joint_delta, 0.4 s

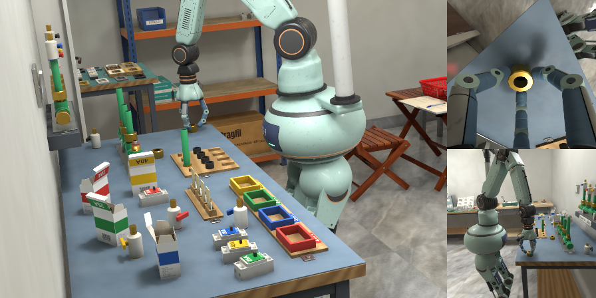R joints 36 32 128 9 17 -157, 305 -226 27, 0 0 -100, -39 92 0, 36, tips 0 -27 147, 21 12 146, -23 13 147. Torso joints 319. Base. Camera 714 1767 574, -24 -92 -30, -96 27 -8

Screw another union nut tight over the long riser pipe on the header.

R500496501498504502484t500508497i491495496m510494496
